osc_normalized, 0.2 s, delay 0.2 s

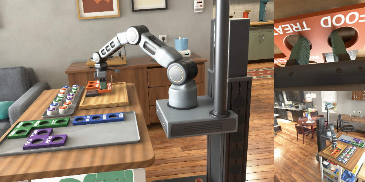R 464 -414 858, 0 -4 -100, 1 100 -4, 42. Base. Camera 367 1187 1291, -7 -95 -29, -99 9 -7

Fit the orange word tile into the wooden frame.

[0.000, 0.000, -0.030, 0.000, 0.000, 0.000, 0.28, 0.000, 0.000, 0.000]
